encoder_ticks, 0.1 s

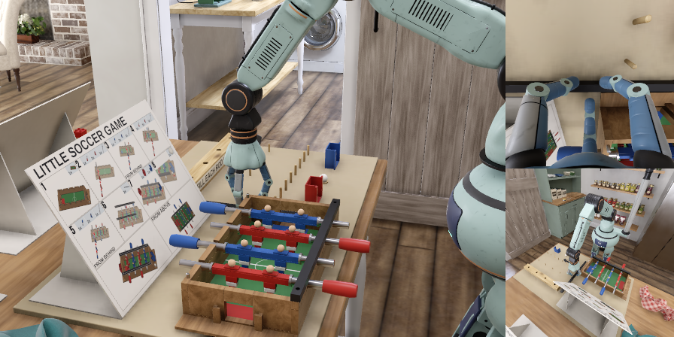R joints 5 52 88 0 36 -152, 549 -48 42, -1 -1 -100, -84 54 1, 37, tips 0 -27 146, 22 13 147, -23 14 146. Torso joints 315. Base. Camera 190 1185 661, 25 -89 -39, -97 -26 -2
2101,2644,3051,2046,2453,319,37,0,-27,146,22,13,147,-23,14,146,315,0,0,2048

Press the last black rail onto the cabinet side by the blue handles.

2101,2662,3043,2045,2442,320,30,0,-23,146,19,11,147,-19,12,146,315,0,0,2048
